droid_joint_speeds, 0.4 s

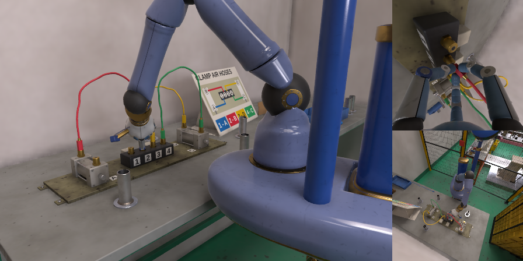R joints -33 36 -15 123 -85 36 146, 542 -15 96, 49 -57 -66, 47 -47 75, 10, tips 0 -13 143, 12 3 143, -13 3 143. Torso joints 590. Base. Camera -154 749 428, 51 -81 -29, -85 -53 -1

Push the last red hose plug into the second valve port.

[0.02, -0.11, 0.00, 0.00, 0.10, 0.01, -0.09, 0.73, 0.000, -0.007, 0.000, 0.011, 0.008, 0.003, -0.013, 0.008, 0.003, 0.000, 0.000, 0.000, 0.000]
